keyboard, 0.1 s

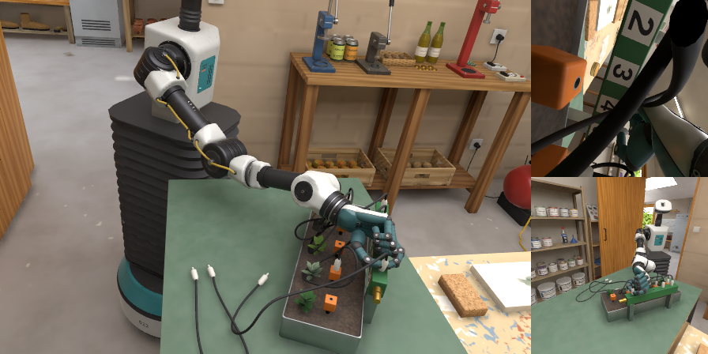R 279 551 566, 15 28 -95, 98 -15 11, 0, tips 13 36 105, 19 56 108, 7 45 62, -10 43 56, -22 42 51. Base. Camera 701, 5 54 84, 100 -9 0

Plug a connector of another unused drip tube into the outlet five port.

> f1 w1 k1
